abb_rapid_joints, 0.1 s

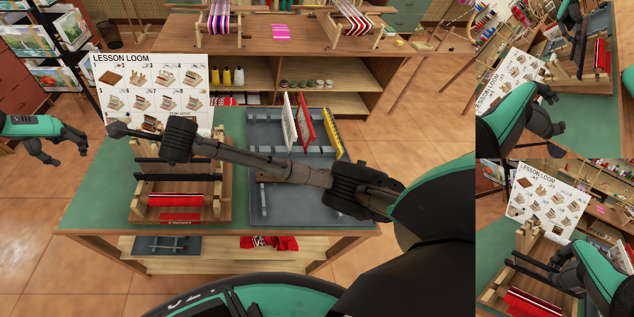R joints 37 21 -57 112 7 -92 86, 455 9 994, 10 27 -96, 94 -35 0, 3, tips 14 35 124, 24 54 125, 6 53 125, -10 43 56, -22 41 51. L joints 50 43 -38 73 87 -79 -59, 543 255 1007, 0 0 -100, -32 95 0, 44, tips 15 -17 124, 24 -76 125, 6 -77 125, -10 -40 66, -21 -39 60. Torso joints 376. Base. Head -20 51. Camera 81 -26 1427, 58 -22 -79, -35 -94 1
T_ROB_R: MoveAbsJ [36.7,20.9,-57.3,112.5,7.4,-92.1,85.7], vmax, fine, tool0;
T_ROB_R: g_MoveTo 3.0;
T_ROB_R: Set_thumb [14.5,35.4,124.3];
T_ROB_R: Set_index [24.1,53.6,125.1];
T_ROB_R: Set_middle [5.7,53.3,125.0];
T_ROB_R: Set_ring [-10.1,43.0,55.9];
T_ROB_R: Set_little [-21.7,41.4,51.2];
T_ROB_L: MoveAbsJ [49.7,43.4,-38.0,72.7,87.4,-79.0,-58.9], vmax, fine, tool0;
T_ROB_L: g_MoveTo 44.5;
T_ROB_L: Set_thumb [15.2,-17.0,124.0];
T_ROB_L: Set_index [23.8,-76.2,125.1];
T_ROB_L: Set_middle [6.0,-76.8,124.8];
T_ROB_L: Set_ring [-10.0,-39.9,65.7];
T_ROB_L: Set_little [-21.5,-39.0,60.0];
Set_torso [375.7];
Set_base [0.0,0.0,0.0];
Set_head [-20.3,50.7];

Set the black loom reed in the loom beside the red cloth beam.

T_ROB_R: MoveAbsJ [36.2,20.9,-57.6,112.2,6.8,-91.6,86.2], vmax, fine, tool0;
T_ROB_R: g_MoveTo 0.0;
T_ROB_R: Set_thumb [14.7,50.7,119.2];
T_ROB_R: Set_index [22.1,47.4,122.9];
T_ROB_R: Set_middle [5.1,45.0,121.0];
T_ROB_R: Set_ring [-10.2,43.3,55.7];
T_ROB_R: Set_little [-21.0,40.6,52.1];
T_ROB_L: g_MoveTo 44.8;
T_ROB_L: Set_thumb [15.3,-16.7,124.0];
T_ROB_L: Set_index [23.7,-76.4,125.1];
T_ROB_L: Set_middle [6.0,-77.0,124.8];
T_ROB_L: Set_little [-21.3,-39.0,60.2];
Set_base [0.0,-0.1,0.0];
Set_head [-20.2,50.7];
